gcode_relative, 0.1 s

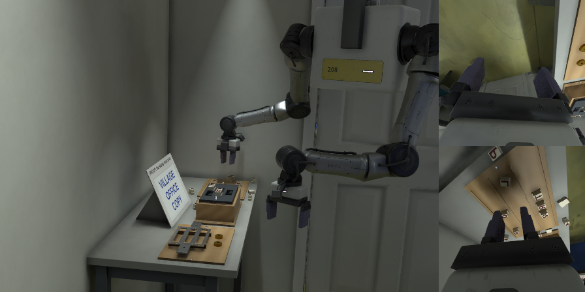R -120 -647 109, 1 1 -100, -19 98 0, 32. L 449 -2 138, 0 0 -100, 0 -100 0, 94. Base. Camera 1644 666 612, -78 -60 -19, -62 79 3

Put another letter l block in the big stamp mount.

T1 G91 G1 X-5.9 Y-4.1 Z-12.9 A0.0 B0.2 C-3.2 S32.0
